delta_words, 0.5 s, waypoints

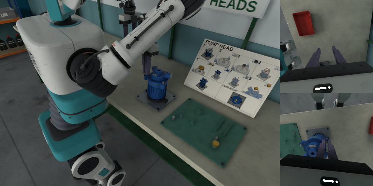R 38 467 762, 1 100 1, -51 0 86, 12. L -54 406 1017, 0 100 0, 71 0 71, 52. Base. Camera 625, 1 63 78, 100 -1 0

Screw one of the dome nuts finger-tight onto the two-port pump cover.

R left 1 up 1 near 1 cw 59 open 10 L right 0 cw 1 B500500500
